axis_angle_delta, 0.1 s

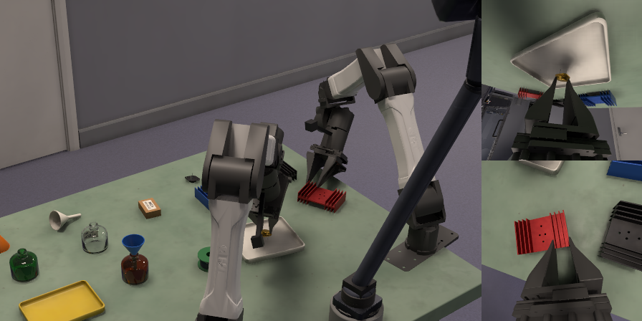R 368 -293 29, -19 62 -76, 96 28 -2, 25. L 300 -61 36, 24 -43 -87, 88 48 0, 18. Camera -668 960 1005, 62 -61 -50, -69 -72 2

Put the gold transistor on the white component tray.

right gripper: 1.5
left position: 0.2 -0.2 -0.4; rotation: -0.80 -0.60 -0.07 0.8; gripper: 0.8
